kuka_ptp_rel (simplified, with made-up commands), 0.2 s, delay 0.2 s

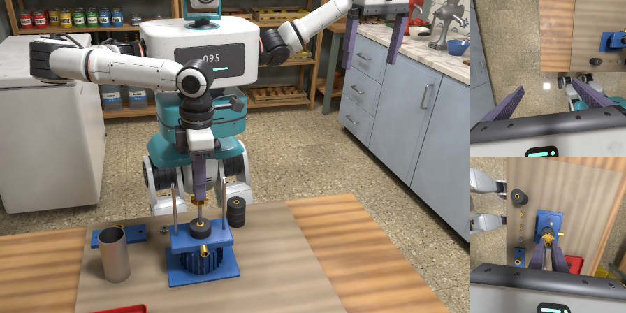R joints 110 32 -103 92 -73 87 -23, 482 -141 230, 0 0 -100, 99 -15 0, 17. L joints 155 54 -123 90 -54 113 -147, 380 347 448, 0 0 -100, 0 -100 0, 128. Torso joints 342. Base. Camera 1165 -334 732, -80 32 -50, 36 93 2

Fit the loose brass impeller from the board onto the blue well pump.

R: PTP_REL {A1 -1.27, A2 -0.10, A3 -2.51, A4 0.90, A5 -1.29, A6 -3.34, A7 0.45}
R: GRIP(0.0)
L: PTP_REL {A1 0.13, A2 -0.13, A3 0.08, A4 -0.29, A5 0.10, A6 0.25, A7 -0.08}
SET_torso({t1 -1.9})
